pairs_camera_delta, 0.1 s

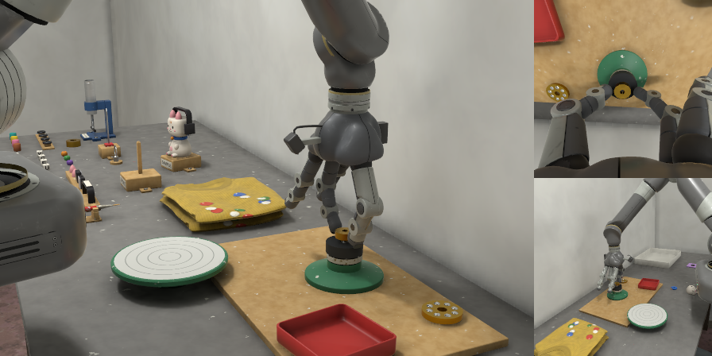R 117 71 1035, 0 96 29, -43 -26 87, 36, tips 0 -31 176, 30 118 163, 0 29 178, -30 121 159. Camera 453, -1 -96 -28

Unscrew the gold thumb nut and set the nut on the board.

position x=+0 y=+0 z=+0 rotation rx=+0.2 ry=+25.4 rz=+7.4 grip=+1 thumb thumb_x=+0 thumb_y=-1 thumb_z=+0 index index_x=+0 index_y=+5 index_z=-5 middle middle_x=+0 middle_y=+0 middle_z=+0 ring ring_x=+0 ring_y=+3 ring_z=-2
